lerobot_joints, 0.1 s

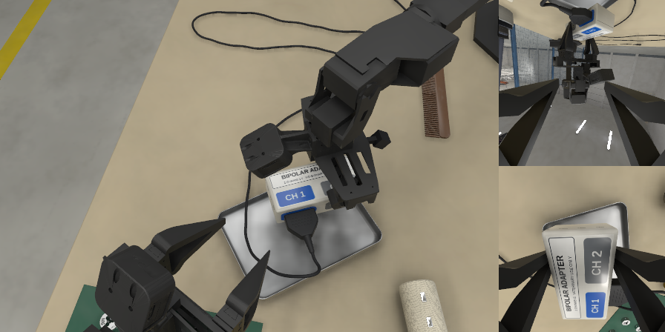R joints 56 44 51 3 87 24, 350 -11 75, -7 1 -100, -53 85 4, 60. L joints 17 28 88 79 89 -114, 427 146 192, -36 -91 -18, 93 -36 -5, 56. Camera 364 293 611, 16 -48 -86, -95 -30 -2
{"right_j1.pos": 56.4, "right_j2.pos": 43.8, "right_j3.pos": 51.1, "right_j4.pos": 3.4, "right_j5.pos": 86.9, "right_j6.pos": 24.2, "right_grip.pos": 90, "left_j1.pos": 17.4, "left_j2.pos": 28.3, "left_j3.pos": 88.4, "left_j4.pos": 78.6, "left_j5.pos": 89.1, "left_j6.pos": -113.9, "left_grip.pos": 85}

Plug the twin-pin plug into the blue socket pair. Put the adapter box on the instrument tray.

{"right_j1.pos": 57.6, "right_j2.pos": 44.8, "right_j3.pos": 51.6, "right_j4.pos": 0.4, "right_j5.pos": 84.3, "right_j6.pos": 23.1, "right_grip.pos": 84, "left_j1.pos": 17.3, "left_j2.pos": 28.3, "left_j3.pos": 88.4, "left_j4.pos": 78.6, "left_j5.pos": 89.1, "left_j6.pos": -113.9, "left_grip.pos": 85}
